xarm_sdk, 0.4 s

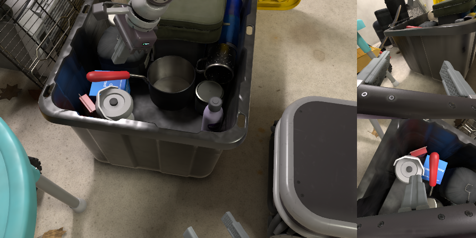R 659 -48 461, 44 10 -89, 58 -79 20, 0. L 399 272 354, 64 -77 -7, -71 -55 -43, 94. Camera 437 468 1065, 8 -53 -85, -99 -17 1
right.set_servo_cartesian([659.3, -48.1, 460.5, 167.6, -24.2, 41.2])
right.set_gripper_position(0)
left.set_servo_cartesian([399.2, 272.4, 353.9, -99.2, -64.0, -132.1])
left.set_gripper_position(850)

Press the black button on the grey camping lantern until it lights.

right.set_servo_cartesian([659.7, -48.3, 428.0, 167.6, -24.2, 41.2])
left.set_servo_cartesian([399.0, 272.2, 321.0, -99.2, -64.0, -132.1])
